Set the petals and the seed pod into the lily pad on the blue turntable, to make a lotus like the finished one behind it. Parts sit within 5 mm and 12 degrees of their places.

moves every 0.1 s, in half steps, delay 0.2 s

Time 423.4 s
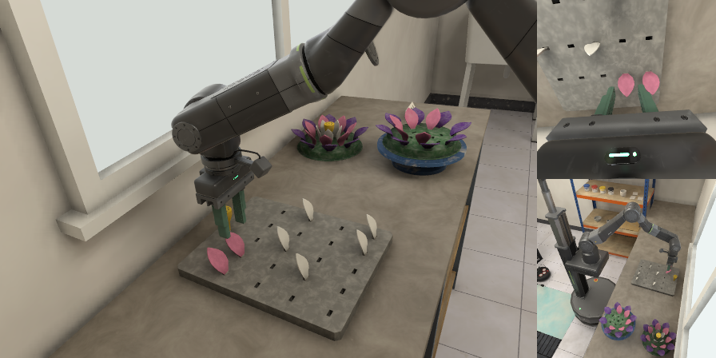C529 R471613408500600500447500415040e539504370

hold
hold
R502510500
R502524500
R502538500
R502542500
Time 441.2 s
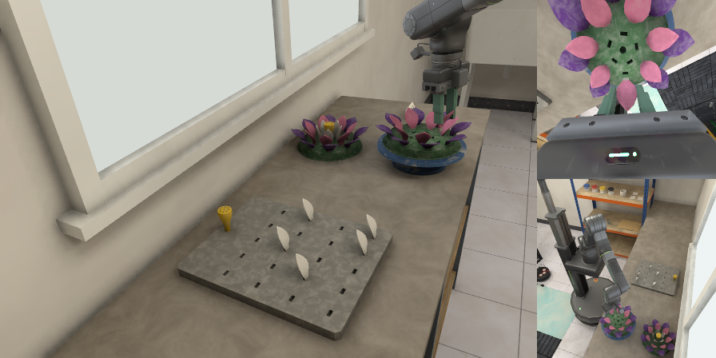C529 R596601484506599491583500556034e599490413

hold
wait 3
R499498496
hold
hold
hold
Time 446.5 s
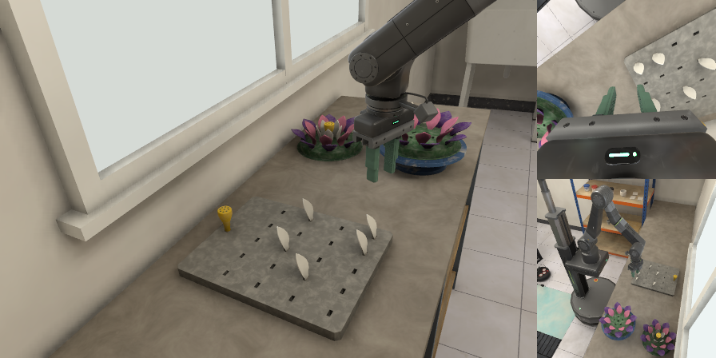C529 R542599421500600501424501435037e584473371

R488554482498478500500
R498538492
R502520498
hold
hold
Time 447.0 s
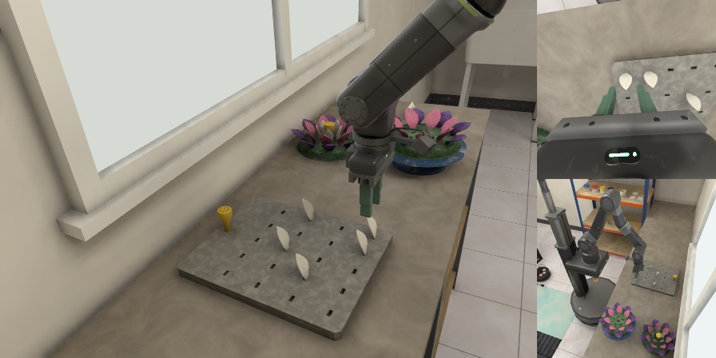C529 R537613415500600500447500415037e573479374

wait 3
R502500500
hold
R502498500
R502498500
hold
R502502500
R502514500
R502526498
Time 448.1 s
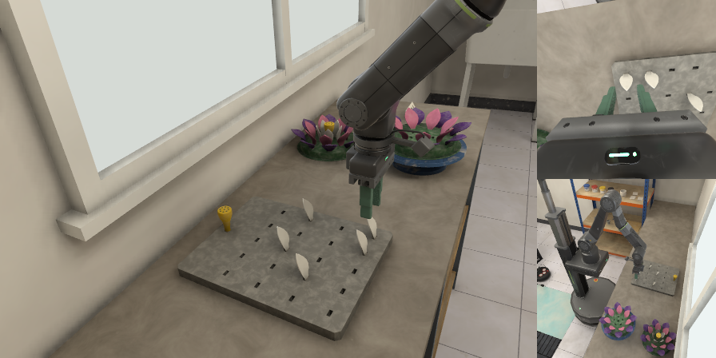C529 R537613415500600500447500415037e572479374

R502538498
R502542500
R502536500
R502522500
R502508498
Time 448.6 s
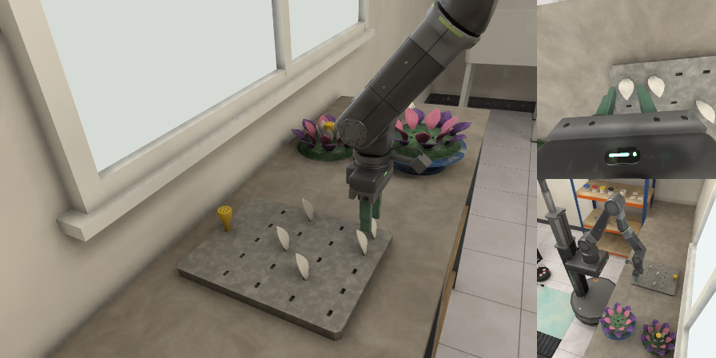C529 R538622416500600500447500415037e567483378

hold
hold
R502500500500500500483
hold
hold
hold
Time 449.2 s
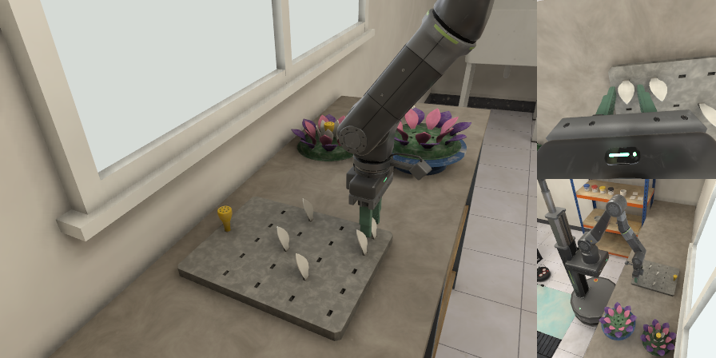C529 R538624415500600500447500415037e565485379

hold
R500488498
R500474498
R502448500502498502500
R502420500
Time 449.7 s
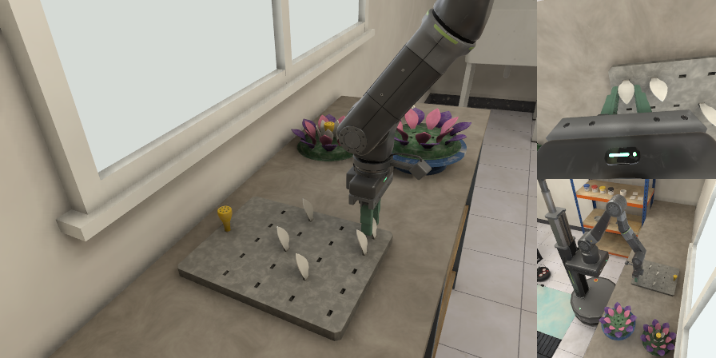C529 R538624415500600499447500415027e565485379

R508396511500484500500
R520386527500464500500
R535400552500444502500
R552424575501430504500
R564454593501422504500
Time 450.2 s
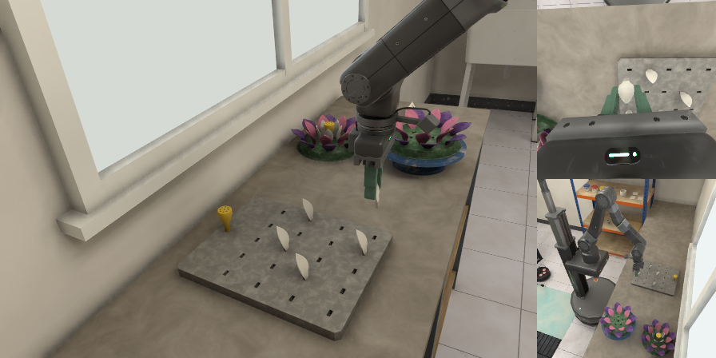C529 R539601418499600500459500409027e581474371

R570480602501420504500
R573496606501420504500
R573500606501420504500
R572498604498420502500
R572500604498418502500
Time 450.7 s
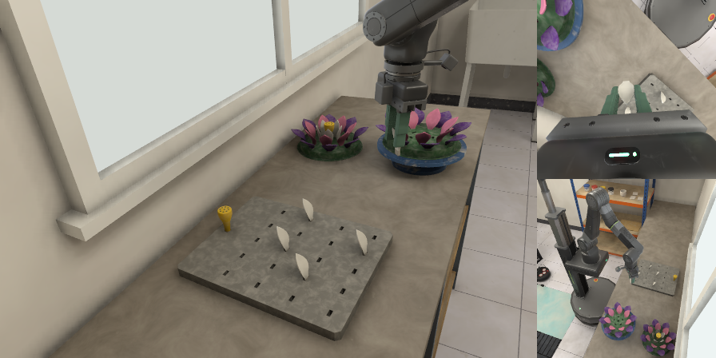C529 R556590443495600498528500404027e591473379

R574500603498418502500
R574500603498420502500
R571510598498428502500
R565524589498440502500
R548542566498458500500
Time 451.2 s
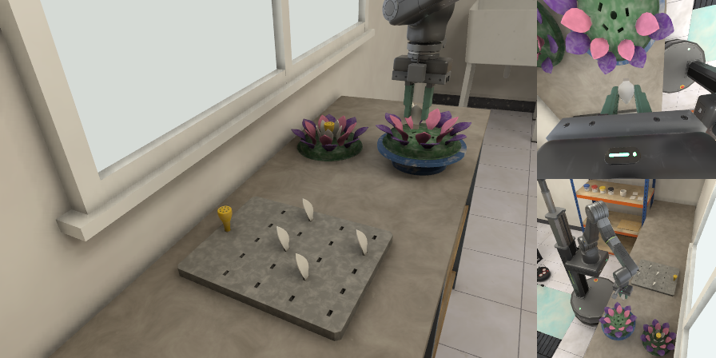C529 R576590472496600492586500449027e595482400

R525556534500480500500
R508552509502494500500
R502534500
R500518498
hold
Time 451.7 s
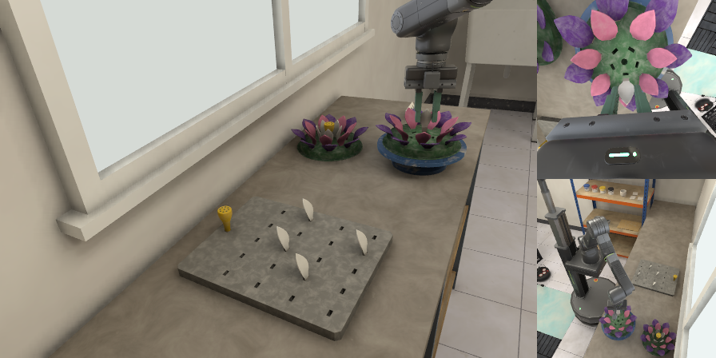C529 R586602487498599489598500479027e596493415

hold
hold
hold
hold
R501498496
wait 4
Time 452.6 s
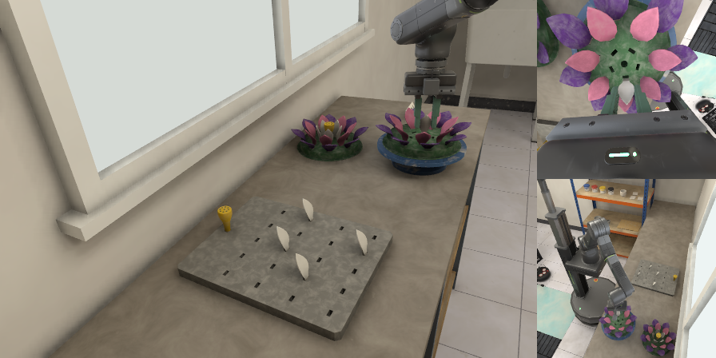C529 R586604487498599489598500479027e596494416

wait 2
R500500498
R500504498
R500508498
R499508496
R499508496
R500510498
R502510498
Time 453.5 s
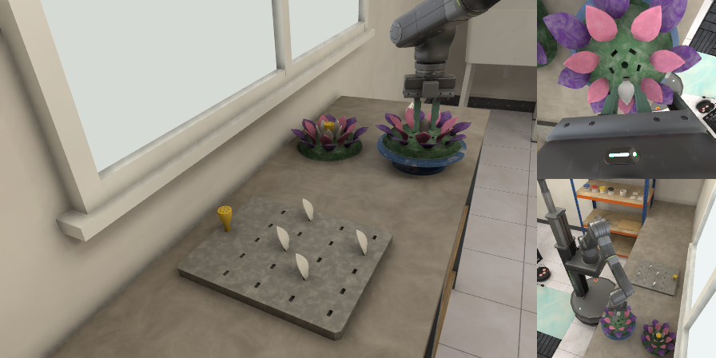C529 R586606487498599489598500479027e596495417

R502508498
R502506498
R500506498
R500504498
hold
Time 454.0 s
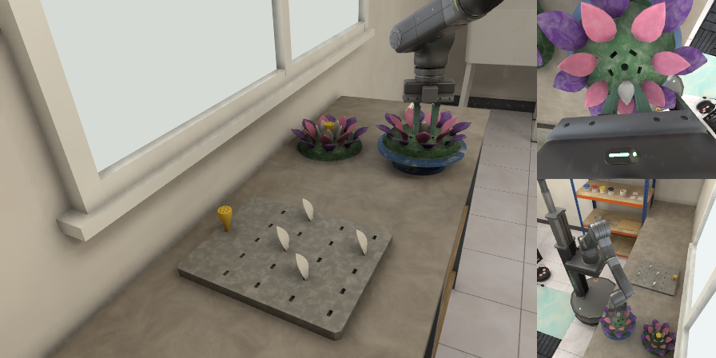C529 R586609487498599489598500479027e595496418

hold
R502498498500500500510
R502498498500500500506
hold
hold
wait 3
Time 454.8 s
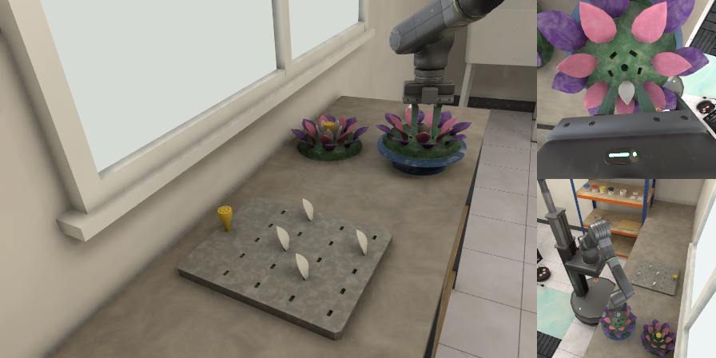C529 R586609487498599489598500479037e595496418

R500484498
R499468496
R483446485502506500500
R461432469502516500500
R428444449502538500500
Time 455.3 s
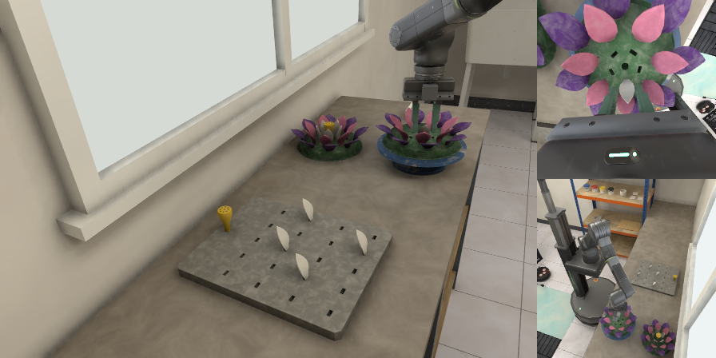C529 R586606487498599489598500479033e595495417

R403470434502562500500
R391490424504576497500
R390496423504582497500
R391498424504584497500
R391498424502584498500
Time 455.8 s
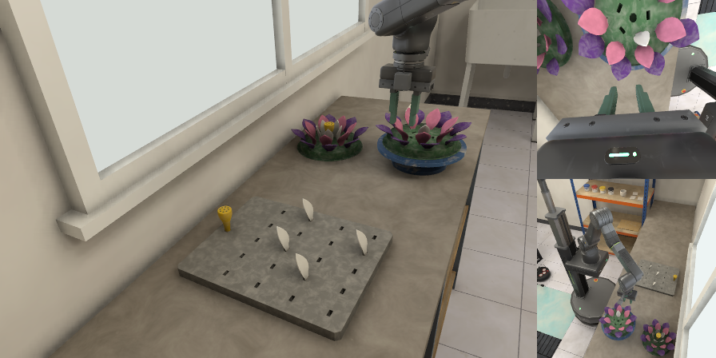C529 R565596473496600494580500440033e589486402

R390500423502582498500
R390500423501582496500
R390500423499584496500
R393506424499584496500
R400524429499578496500
